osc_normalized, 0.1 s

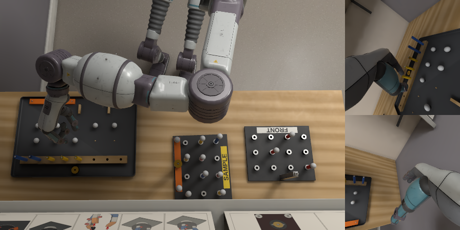R 734 -475 316, 0 0 -100, 98 -20 0, 119, tips 21 -14 152, 30 130 154, 6 130 155. L 737 -152 121, 20 38 -90, -96 27 -10, 16, tips 21 -33 153, 23 -83 155, 9 -55 93. Camera 854 236 1154, -26 -7 -96, -29 96 0

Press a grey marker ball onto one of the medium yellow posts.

[0.000, 0.000, 0.000, 0.000, 0.000, 0.000, -1.00, 0.000, 0.000, 0.000, 0.000, 0.000, 0.000, 0.000, 0.000, 0.000, -0.001, -0.015, -0.077, 0.000, 0.000, 0.000, 0.73, 0.000, 0.000, 0.000, 0.000, 0.000, 0.000, 0.000, 0.000, 0.000]
